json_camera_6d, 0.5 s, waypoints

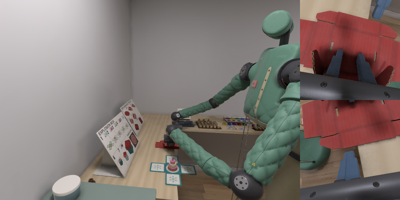R 226 345 1294, -6 92 -39, -99 -2 11, 0. L 165 356 1175, 6 68 73, 99 3 -10, 30. Base. Camera 1457, 0 -98 -20
{"right": {"position": [0.226, 0.345, 1.294], "rotation": [-0.091, -0.390, -0.916, -0.994, -0.023, 0.108], "gripper": 0.000}, "left": {"position": [0.165, 0.356, 1.175], "rotation": [0.087, -0.731, 0.676, 0.995, 0.025, -0.101], "gripper": 0.030}, "base": [0.000, 0.000, 0.000]}

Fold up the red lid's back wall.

{"right": {"position": [0.224, 0.339, 1.277], "rotation": [-0.091, -0.389, -0.917, -0.994, -0.024, 0.109], "gripper": 0.000}, "left": {"position": [0.165, 0.361, 1.176], "rotation": [0.088, -0.727, 0.682, 0.995, 0.026, -0.100], "gripper": 0.030}, "base": [0.000, 0.000, 0.000]}
